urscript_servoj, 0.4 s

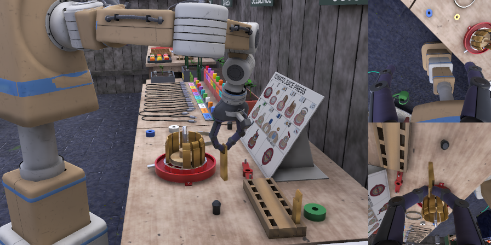R joints 99 92 -107 111 -69 8 -39, 289 -466 174, 16 26 -95, -85 52 0, 0, tips 0 -8 145, 0 9 146. L joints 142 -1 -125 81 -64 57 -102, 396 104 422, 0 0 -100, 0 -100 0, 126, tips 0 75 146, 0 -74 147. Torso joints 587. Base. Camera -453 -960 533, 72 62 -31, 65 -76 -2
servoj([1.7293, 1.6019, -1.8602, 1.9414, -1.2050, 0.1373, -0.6751]) # right
rq_move(254) # right
set_thumb([0.000, -0.008, 0.145]) # right
set_index([0.000, 0.009, 0.146]) # right
servoj([2.4848, -0.0200, -2.1873, 1.4100, -1.1220, 0.9912, -1.7758]) # left
rq_move(0) # left
set_thumb([0.000, 0.075, 0.146]) # left
set_index([0.000, -0.074, 0.147]) # left
set_torso([0.587])
set_base([0.000, 0.000, 0.0000])

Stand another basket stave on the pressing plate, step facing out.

servoj([1.7437, 1.3980, -1.9348, 2.2098, -1.0999, 0.0279, -0.3700]) # right
rq_move(255) # right
set_thumb([0.000, 0.011, 0.135]) # right
set_index([0.000, -0.019, 0.129]) # right
servoj([2.4734, -0.0147, -2.1743, 1.4148, -1.1321, 0.9750, -1.7750]) # left
set_torso([0.591])
set_base([0.000, 0.000, -0.0001])
